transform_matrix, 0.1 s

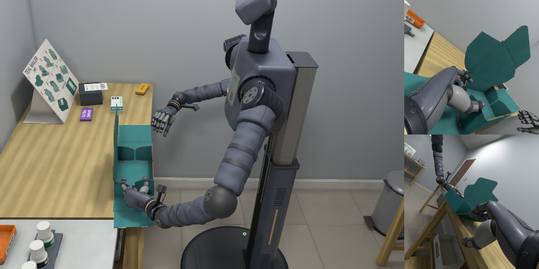R 359 -275 848, 32 62 -72, 33 64 70, 57, tips 15 11 125, 21 83 126, 4 83 125, -13 83 122, -27 86 109. L 468 106 872, 4 -99 -10, -100 -3 -6, 36, tips 25 -13 125, 17 -83 125, 6 -44 73, -10 -41 65, -22 -39 58. Base. Camera 396 1326 1880, -11 -83 -54, -99 9 7
right matrix: -0.889 0.327 0.320 0.359 0.457 0.640 0.618 -0.275 -0.003 0.696 -0.718 0.848; gripper: 0.057; thumb: 0.015 0.011 0.125; index: 0.021 0.083 0.126; middle: 0.004 0.083 0.125; ring: -0.013 0.083 0.122; little: -0.027 0.086 0.109
left matrix: -0.054 -0.998 0.040 0.468 -0.099 -0.034 -0.994 0.106 0.994 -0.057 -0.097 0.872; gripper: 0.036; thumb: 0.025 -0.013 0.125; index: 0.017 -0.083 0.125; middle: 0.006 -0.044 0.073; ring: -0.010 -0.041 0.065; little: -0.022 -0.039 0.058
base: 0.000 0.000 0.000

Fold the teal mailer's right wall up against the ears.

right matrix: -0.816 0.378 0.438 0.385 0.578 0.544 0.608 -0.275 -0.008 0.749 -0.663 0.841; little: -0.028 0.086 0.109
left matrix: -0.039 -0.999 0.035 0.466 -0.110 -0.030 -0.993 0.108 0.993 -0.043 -0.109 0.862; gripper: 0.037; thumb: 0.015 -0.011 0.125; index: 0.015 -0.082 0.125; middle: 0.007 -0.044 0.073; little: -0.021 -0.039 0.058
